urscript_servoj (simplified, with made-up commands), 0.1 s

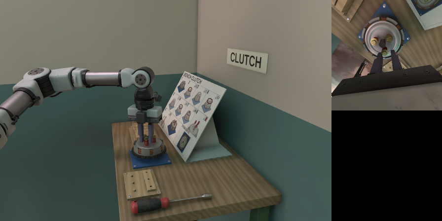R joints -55 107 86 99 73 91 -84, 742 34 92, 0 0 -100, 63 -78 0, 24. Torso joints 571. Base. Camera 345 -682 464, 53 79 -31, 82 -57 -2
servoj([-0.9644, 1.8628, 1.4996, 1.7361, 1.2736, 1.5954, -1.4674])
rq_move(200)
set_torso([0.571])
set_base([0.000, 0.000, 0.0000])

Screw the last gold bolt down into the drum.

servoj([-0.9557, 1.8572, 1.5091, 1.6799, 1.2827, 1.5989, -1.4188])
rq_move(204)
set_base([0.000, 0.000, 0.0005])
